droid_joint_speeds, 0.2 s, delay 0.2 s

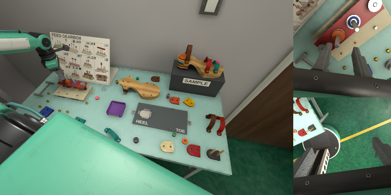R joints 148 61 -120 97 -62 108 -147, 495 -412 522, 0 0 -100, 0 -100 0, 110. L joints 8 100 -35 86 103 -64 -48, 408 730 132, 1 1 -100, -61 -79 -1, 38. Torso joints 676. Base. Head 27 52. Camera 121 36 660, 55 28 -79, 46 -89 0

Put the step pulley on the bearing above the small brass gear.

[-0.01, -0.01, 0.00, -0.01, 0.00, 0.00, 0.00, 0.00, 0.26, 0.49, -0.76, 0.67, 0.18, 0.58, 0.19, 0.58, 0.000, 0.000, 0.000, 0.00, 0.00, 0.00]
